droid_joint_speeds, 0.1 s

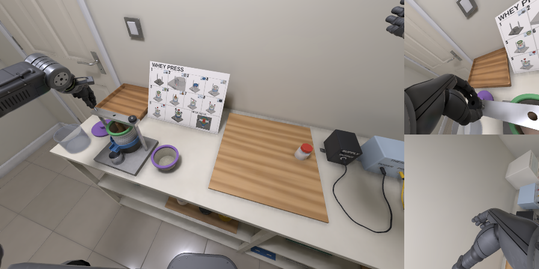R joints 0 123 25 128 -129 63 14, 518 -311 1444, 96 29 0, 28 -90 -33, 81, tips 13 -10 103, 18 89 104, 3 90 105, -11 90 102, -24 88 86. L joints 95 67 -96 83 65 -62 48, 601 456 1112, 0 0 -100, -91 -41 0, 22, tips 13 -21 104, 20 -55 105, 6 -56 105, -8 -36 47, -18 -35 43. Torso joints 824. Base. Camera 131 5 1492, 66 3 -75, 5 -100 0

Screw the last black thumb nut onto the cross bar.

[0.00, 0.00, 0.00, 0.00, 0.00, 0.00, 0.00, 0.00, 0.000, 0.000, 0.000, 0.000, 0.000, 0.000, 0.000, 0.000, 0.000, 0.000, 0.000, 0.000, 0.000, 0.000, 0.000, -0.06, -0.04, -0.01, -0.08, -0.01, 0.08, -0.01, 0.91, 0.000, 0.000, 0.000, 0.000, 0.000, 0.000, 0.000, 0.000, 0.000, 0.000, 0.000, 0.000, 0.000, 0.000, 0.000, 0.000, 0.000, 0.000, 0.00]
